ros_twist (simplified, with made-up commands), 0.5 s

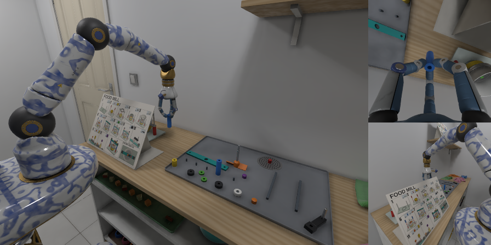R 568 -129 192, -1 -1 -100, 21 98 -1, 16, tips 0 -16 146, 14 8 146, -14 8 146. Base. Camera -95 -683 504, 76 53 -38, 57 -82 0

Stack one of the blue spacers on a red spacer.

twist: {linear: {x: 0.069, y: 0.235, z: 0.098}, angular: {x: 0.01, y: -0.01, z: 0.34}}
gripper: {position: 0.001}
thumb: {thumb_x: 0.000, thumb_y: 0.000, thumb_z: 0.000}
index: {index_x: 0.000, index_y: 0.000, index_z: 0.000}
middle: {middle_x: 0.000, middle_y: 0.000, middle_z: 0.000}
cmd_vel: {linear: {x: 0.000, y: 0.000}, angular: {z: 0.000}}
